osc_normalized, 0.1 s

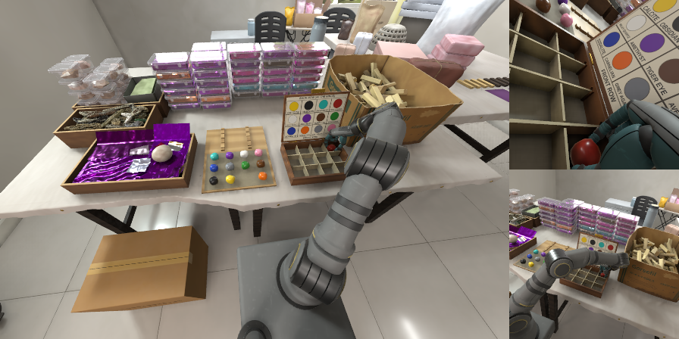R 484 -243 29, 0 0 -100, 71 70 0, 18, tips 12 18 104, 12 59 105, 5 38 52. Base. Camera 14 148 525, 62 -9 -78, -14 -99 0

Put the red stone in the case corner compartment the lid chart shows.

[-0.002, 0.031, 0.113, 0.000, 0.000, 0.000, 0.36, 0.000, -0.025, 0.000, 0.000, 0.025, 0.000, 0.000, 0.000, 0.000, 0.000, 0.000, 0.000]
